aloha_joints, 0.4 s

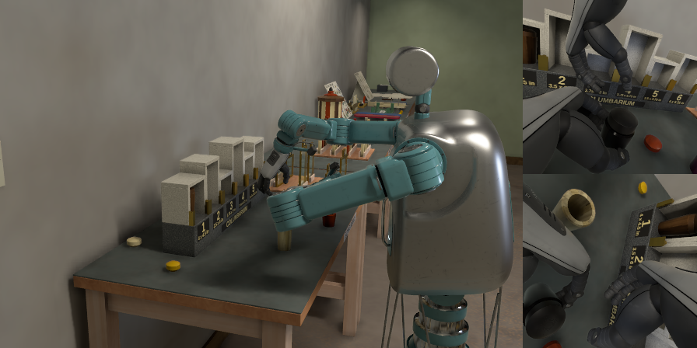R joints 93 26 -76 103 60 -102 11, 524 -142 146, 2 -62 -79, 64 61 -46, 49, tips 15 15 125, 21 79 126, 4 78 125. L joints 79 11 -97 115 5 -71 148, 452 -148 98, 15 -80 -58, -98 -19 0, 31, tips 15 -22 124, 21 -68 125, 4 -69 125. Torso joints 238. Base. Camera 39 1468 612, 31 -92 -25, -95 -32 1
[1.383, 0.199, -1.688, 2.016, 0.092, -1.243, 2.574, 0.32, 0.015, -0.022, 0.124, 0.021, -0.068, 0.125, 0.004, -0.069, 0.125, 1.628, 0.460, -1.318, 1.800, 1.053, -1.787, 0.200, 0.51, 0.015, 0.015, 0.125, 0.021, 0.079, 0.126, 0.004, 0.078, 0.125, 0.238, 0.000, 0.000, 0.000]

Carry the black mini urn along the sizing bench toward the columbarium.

[1.175, 0.112, -1.638, 1.756, -0.126, -1.031, 2.558, 0.16, 0.016, -0.042, 0.119, 0.020, -0.054, 0.122, 0.004, -0.062, 0.123, 1.716, 0.427, -1.427, 1.732, 1.196, -1.779, -0.061, 0.50, 0.015, 0.015, 0.125, 0.021, 0.078, 0.126, 0.004, 0.078, 0.125, 0.238, 0.000, 0.000, 0.000]
